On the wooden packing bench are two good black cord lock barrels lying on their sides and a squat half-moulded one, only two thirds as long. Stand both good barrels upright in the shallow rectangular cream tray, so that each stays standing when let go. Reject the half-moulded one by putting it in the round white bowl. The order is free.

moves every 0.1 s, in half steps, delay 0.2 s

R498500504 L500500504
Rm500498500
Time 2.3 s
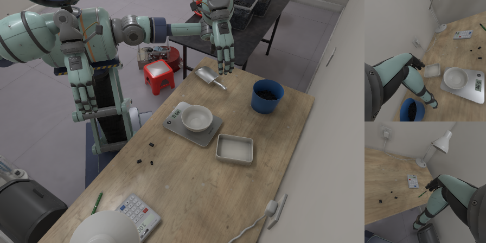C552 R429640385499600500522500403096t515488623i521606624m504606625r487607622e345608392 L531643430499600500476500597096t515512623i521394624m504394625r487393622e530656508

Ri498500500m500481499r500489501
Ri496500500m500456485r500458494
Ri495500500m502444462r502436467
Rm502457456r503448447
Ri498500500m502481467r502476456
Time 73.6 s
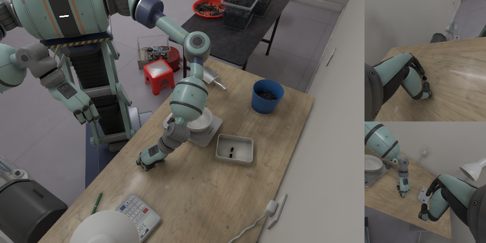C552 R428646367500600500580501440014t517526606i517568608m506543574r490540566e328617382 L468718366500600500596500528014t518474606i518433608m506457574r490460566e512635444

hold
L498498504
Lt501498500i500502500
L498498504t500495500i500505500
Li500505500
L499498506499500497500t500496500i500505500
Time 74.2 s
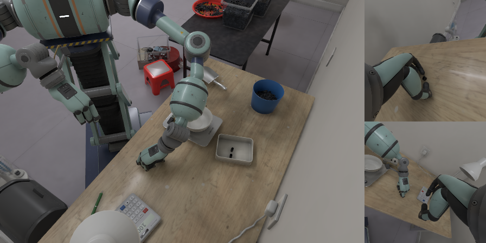C552 R428646367499600500580501440014t517526606i517568608m506543574r490540566e328617382 L468718366500600500596500528014t517474606i518433608m506457574r490460566e512635444

Li501505500
Li501505500
Lt500498500i500505500
Lt500497500i500505500
Lt500496500i500505500
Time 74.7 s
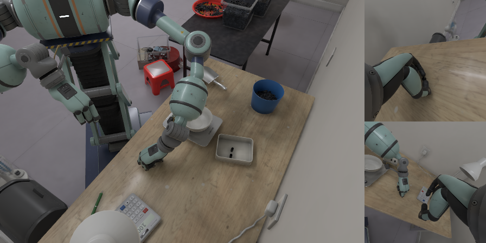C552 R428646367499600500580501440014t517526606i517568608m506543574r490540566e328617382 L468718367501600500596500528005t517468607i518440608m506457574r490460566e512635444

Lt500496500i500505500
Lt500500499i500501499
Lt501498497i501503497m500500498r500500498
Lm500500497r500500497
L499494502t501497499i501503499m500500497
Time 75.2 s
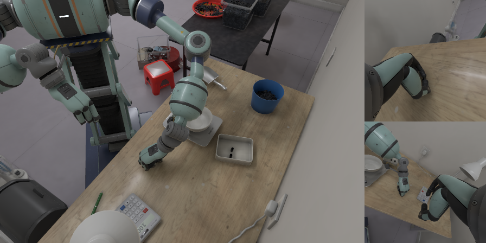C552 R428646367499600500580501440014t517526606i517568608m506543574r490540566e328617382 L468717367501600500596500528000t517466607i518444609m506457574r490460566e513635444

L500474504500502500500t500499500m500500497r500500497
L503450508499502502500t500499501m500500497r500500497
L509444513499502502500t499498501i499501501m500500504r500500503
L507466512500502500500t500496501i500502501
Lt500496501
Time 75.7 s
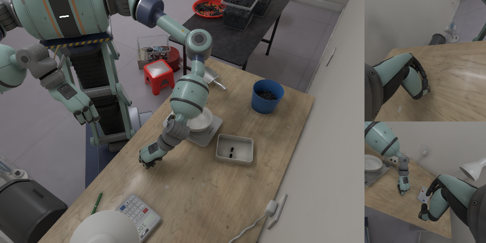C552 R428646367499600500580501440014t517526606i517568608m506543574r490540566e328617382 L469713367500600500596500527000t518464605i520447607m506457569r490460562e514632445

Lt500496500r500500502
L498498504t500499500i500497500
Lt500504500i499494500
Lt500508501i499491500
Lt500510500i498489499
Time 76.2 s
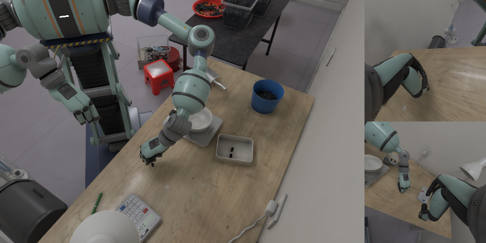C552 R428646367499600500580501440014t517526606i517568608m506543574r490540566e328617382 L470709368500600500597500526000t518460607i519448608m506457574r490460566e516631447

R498498504 Lt499511501i498490500
Lt500507500
Lt500504499
Lt500501499i500499500
hold
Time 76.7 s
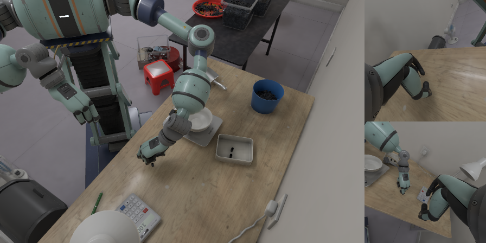C552 R428646367499600500580501440014t517526606i517568608m506543574r490540566e328617382 L470709368500600500596500526012t517473607i517434608m506457574r490460566e516631447

hold
L498496504
L498494504
L499492502
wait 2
L498496504
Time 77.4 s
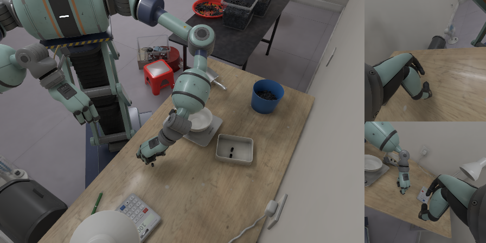C552 R428646367499600500580501440014t517526606i517568608m506543574r490540566e328617382 L470708368500600500597500526014t517474606i517433608m506457574r490460566e516630447

hold
hold
L500498504
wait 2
L498490504
L500488500
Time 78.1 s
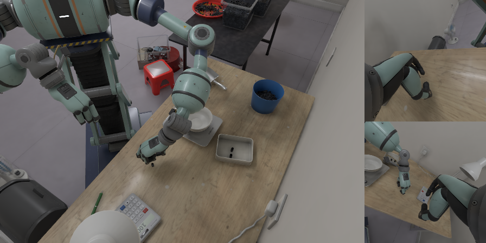C552 R428646367499600500580501440014t517526606i517568608m506543574r490540566e328617382 L470708368500600500596500526014t517474606i517433608m506457574r490460566e516630447

L502510487500502500500
L502536477500504500500
L502538483
L501522494
hold
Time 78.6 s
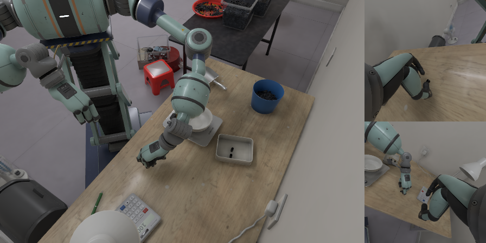C552 R428646367499600500580501440014t517526606i517568608m506543574r490540566e328617382 L470712365500600500597500525014t517474606i517433608m506457574r490460566e513632444

hold
hold
hold
L499500502
L496502503
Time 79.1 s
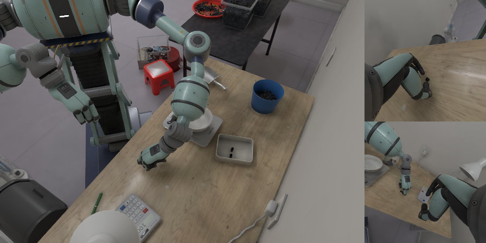C552 R428646367499600500580501440014t517526606i517568608m506543574r490540566e328617382 L470713364500600500597500525014t517474606i517433608m506457574r490460566e512634443

L494502504501500498500
L494504504
L494506504
L496510503500502500500
L498510504
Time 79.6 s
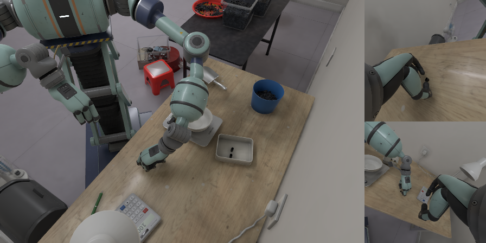C552 R428646367499600500580501440014t517526606i517568608m506543574r490540566e328617382 L469715364500600500597499525014t517474606i517433608m506457574r490460566e511635443

L498508504500500500500
L498506504
L498504504
L500506504
L500506504
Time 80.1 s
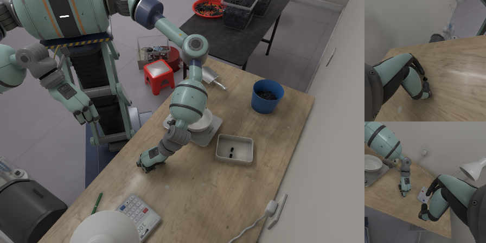C552 R428646367499600500580501440014t517526606i517568608m506543574r490540566e328617382 L469717364500600501597500524014t517474606i517433608m506457574r490460566e510636442

L498498504
L500496504
hold
hold
R498498504
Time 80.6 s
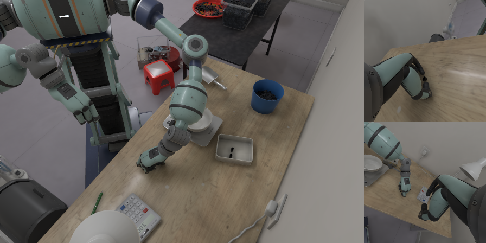C552 R428646367499600500580501440014t517526606i517568608m506543574r490540566e328617382 L469718364500600500597500524014t517474606i517433608m506457574r490460566e510637442

hold
Lt500499500i500501500
L500498504t500496500i500504500
Lt500495500i500505500
L502498505i500505500
L500498504i500505500
Li500505500
Lt500498500i500505500
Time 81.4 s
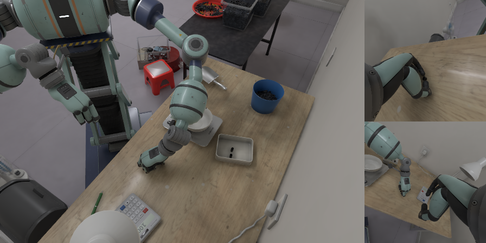C552 R428646367499600500580501440014t517526606i517568608m506543574r490540566e328617382 L469718364500600500597500524008t517469606i518437608m506457574r490460566e510637442

Lt500497500i500505500
Lt500496500i500505500
Li501505500
Lt500500499i500501499
Lt501498498i501503498m500500498r500500498
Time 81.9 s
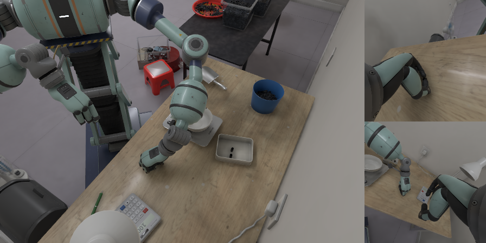C552 R428646367499600500580501440014t517526606i517568608m506543574r490540566e328617382 L469718364500600500597500524001t517466607i518443608m506457574r490460566e510637442

Li501503497m500500497r500500497
Lt501496498i501504498m500500497
L500482504m500500497r500500497
L501460507497500501500m500500497r500500497
L512430517497502501500t500497499m500500497
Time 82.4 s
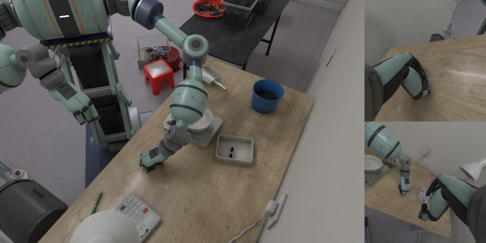C552 R428646367499600500580501440014t517526606i517568608m506543574r490540566e328617382 L469718364500600500597500524000t518466606i519444608m506457572r490460564e510637442

L525406530500508500500m500500497r500500497
L545402553500514500500e529456527
L564414573500518500500m500500497r500499498
L581436590502522501500
L588456598502526501500
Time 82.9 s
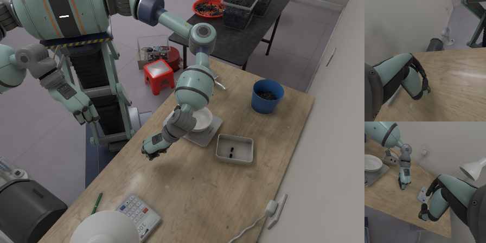C552 R428646367499600500580501440014t517526606i517568608m506543574r490540566e328617382 L475700370500600499598500519000t518465606i519444608m506456567r490460559e518628450

L593478603500526500500m500499499r500499499e523490553
L594496603500526500500e518494551
L591516602502526501500e511502541
L590536599502526501500e506512534
L571554579500522500500e501516507
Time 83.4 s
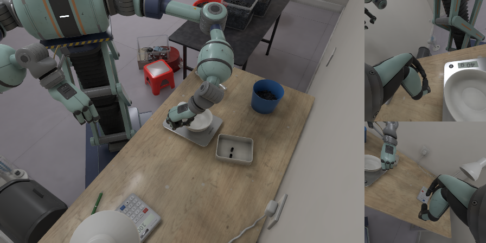C552 R428646367499600500580501440014t517526606i517568608m506543574r490540566e328617382 L498690394500600499600500497000t518465606i519444608m506456565r490458558e528622472

L546566551501514498500
L521560526
L506538510
L500518504
L498506504500500500500
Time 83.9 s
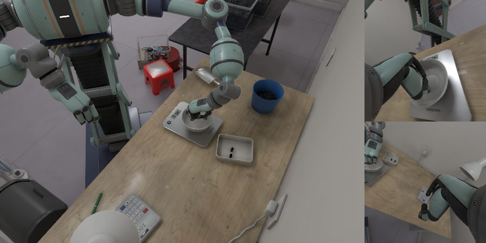C552 R428646367499600500580501440014t517526606i517568608m506543574r490540566e328617382 L514703411499600499598500481000t518465606i519444608m506456565r490458558e530624480

hold
hold
hold
L497500501
L497504501501502498500
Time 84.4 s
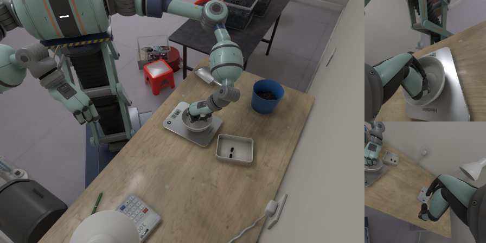C552 R428646367499600500580501440014t517526606i517568608m506543574r490540566e328617382 L514706411499600500598501481000t518465606i519444608m506456565r490458558e529625479

L496508500
L496508500
L496508500
L496508503
L498508504
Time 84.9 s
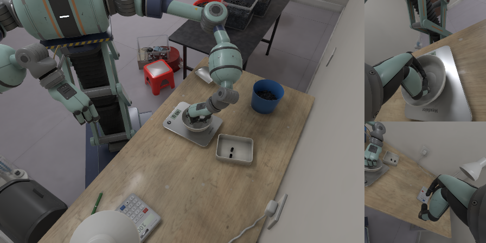C552 R428646367499600500580501440014t517526606i517568608m506543574r490540566e328617382 L514708410500600500598500480000t518465606i519444608m506456565r490458558e529626478

L501508503
L499508502
L499508502
L498508504
L498508504
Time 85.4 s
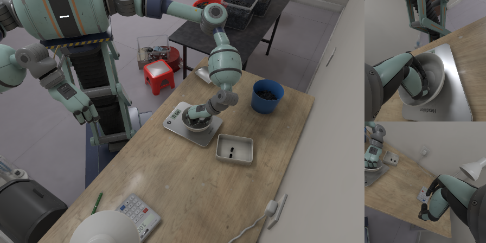C552 R428646367499600500580501440014t517526606i517568608m506543574r490540566e328617382 L513711410500600500598500480000t518465606i519444608m506456565r490458558e529627477

L498508504
L498498504
R499500502
L501498503
hold
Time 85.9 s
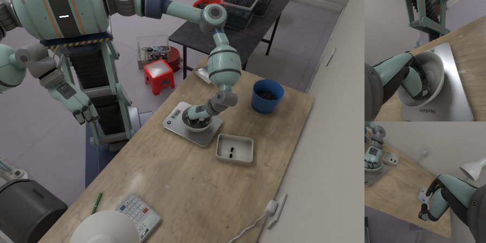C552 R428646367500600500580501440014t517526606i517568608m506543574r490540566e328617382 L513711410500600500598500480000t518465606i519444608m506456565r490458558e528627477

hold
hold
L498496504t500498500i500503499
Lt500499500i500501500
L499494502t500501500i500499500
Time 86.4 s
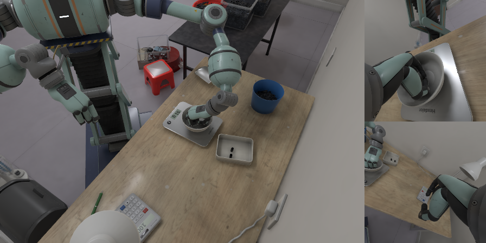C552 R428646367499600500580501440014t517526606i517568608m506543574r490540566e328617382 L513711410500600500598500480000t518465606i519444608m506456565r490458558e529627477

L499492502
L498484504t500501499i500499499
L500474504t500502500i500499500
L500450504t500505500i500495500
L499424502t500506501i499492500m500501504r500501503
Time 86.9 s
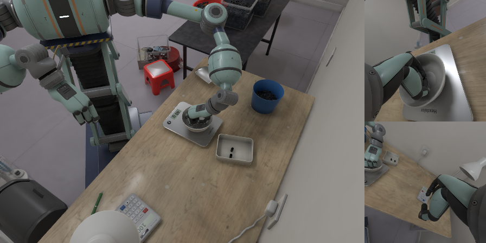C552 R428646367499600500580501440014t517526606i517568608m506543574r490540566e328617382 L513709410500600500598500480003t517467606i519443608m506456565r490458558e529627477

L499392502500496500500t500503500m500500506r500501505
L501370503500492500500i499497500m500501507r500501506
L504376502500480500500t500498500m500500505r500501505
R500498504 L507402499499470502500m500500504e503474504
L508444497501470503500t500499500r500500502
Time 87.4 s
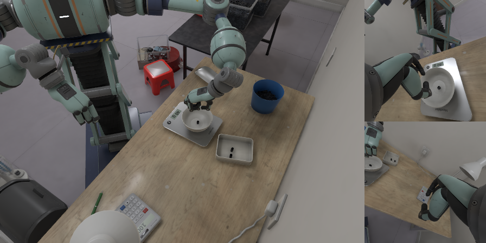C552 R428646367499600500580501440014t517526606i517568608m506543574r490540566e328617382 L514684410501600500599499485011t517472606i518435608m506456571r490459563e530620484

L508482497500474500500
L504502500500484500500
hold
hold
L496498503500500500500
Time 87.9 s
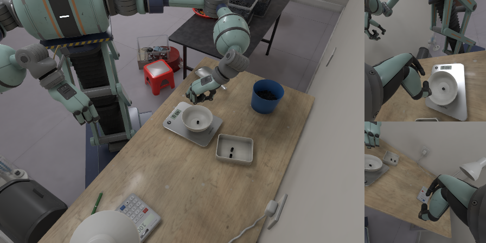C552 R428646367499600500580501440014t517526606i517568608m506543574r490540566e328617382 L516674409500600500600500506009t517470606i518436608m506456574r490459566e531616490

hold
hold
hold
hold
hold
hold
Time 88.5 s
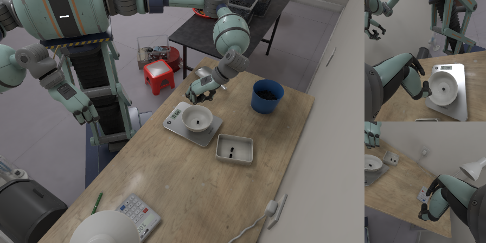C552 R428646367499600500580501440014t517526606i517568608m506543574r490540566e328617382 L515674409500600500600500507009t517471606i518436608m506456574r490459566e531616490

hold
hold
hold
hold
hold
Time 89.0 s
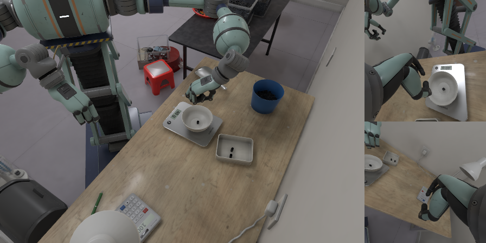C552 R428646367499600500580501440014t517526606i517568608m506543574r490540566e328617382 L515674409500600500600500506009t517471606i518436608m506456574r490459566e531616490

done
